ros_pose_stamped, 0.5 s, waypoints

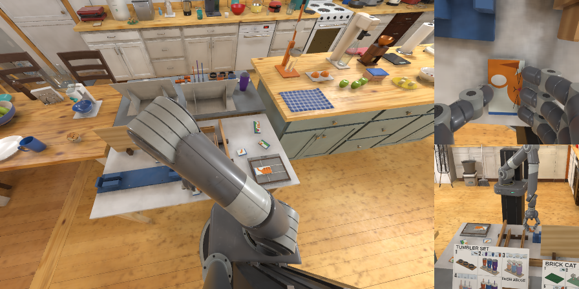R 288 298 30, 0 0 -100, 23 -97 0, 33, tips 0 -29 175, 30 27 178, 0 27 178, -30 27 178. Base. Camera 11 159 900, 56 2 -83, 3 -100 0
pose: {position: {x: 0.2875, y: 0.2975, z: 0.0299}, orientation: {x: 0.993, y: 0.114, z: 0.000, w: 0.002}}
gripper: {position: 0.0334}
thumb: {thumb_x: 0.0000, thumb_y: -0.0294, thumb_z: 0.1754}
index: {index_x: 0.0303, index_y: 0.0274, index_z: 0.1780}
middle: {middle_x: 0.0000, middle_y: 0.0274, middle_z: 0.1780}
ring: {ring_x: -0.0303, ring_y: 0.0273, ring_z: 0.1780}
base: {forward: 0.0000, left: 0.0000, turn_left: 0.000}

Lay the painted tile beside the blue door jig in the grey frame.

pose: {position: {x: 0.2885, y: 0.2977, z: 0.0303}, orientation: {x: 0.993, y: 0.114, z: 0.000, w: 0.002}}
gripper: {position: 0.0208}
thumb: {thumb_x: 0.0000, thumb_y: -0.0209, thumb_z: 0.1745}
index: {index_x: 0.0303, index_y: 0.0214, index_z: 0.1772}
middle: {middle_x: 0.0000, middle_y: 0.0215, middle_z: 0.1773}
ring: {ring_x: -0.0303, ring_y: 0.0216, ring_z: 0.1773}
base: {forward: 0.0001, left: 0.0000, turn_left: 0.000}
